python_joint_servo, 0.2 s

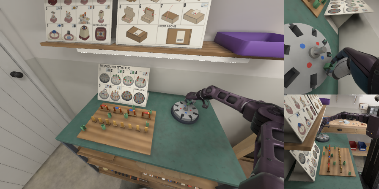R joints 86 61 -105 61 122 -37 -68, 591 -420 923, 23 -24 -94, 70 71 -2, 5, tips 13 27 104, 13 52 105, 5 37 56, -8 35 49, -18 34 45. Torso joints 684. Base. Head -7 39. Camera 135 -14 1416, 77 -10 -63, -13 -99 0
arm.servo_j([1.493, 1.067, -1.837, 1.066, 2.122, -0.640, -1.188])
arm.gripper.move(0.005)
arm.move_thumb(0.013, 0.027, 0.104)
arm.move_index(0.013, 0.052, 0.105)
arm.move_middle(0.005, 0.037, 0.056)
arm.move_ring(-0.008, 0.035, 0.049)
arm.move_little(-0.018, 0.034, 0.045)
torso.move(0.684)
base.move(0.000, 0.000, 0.000)
head.move(-0.127, 0.687)

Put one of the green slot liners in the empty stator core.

arm.servo_j([1.471, 1.064, -1.824, 1.056, 2.135, -0.632, -1.208])
arm.gripper.move(0.000)
arm.move_thumb(0.013, 0.031, 0.102)
arm.move_index(0.014, 0.047, 0.104)
arm.move_middle(0.005, 0.036, 0.057)
arm.move_ring(-0.008, 0.035, 0.050)
head.move(-0.125, 0.689)
